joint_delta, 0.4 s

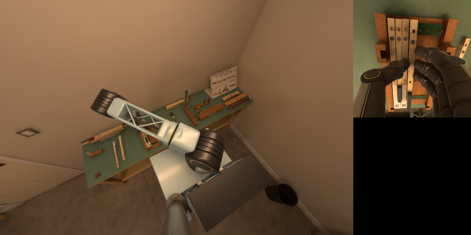R joints -38 81 -20 90 53 20 72, 642 226 71, 0 -8 -100, 2 -100 8, 6, tips 0 -17 176, 30 13 178, 0 13 178, -30 13 178. Torso joints 892. Base. Camera 0 172 1228, 45 -24 -86, -47 -88 0

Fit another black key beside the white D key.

R502505502495501498500494t500519491i500490496m500489495r500490496 B500500500
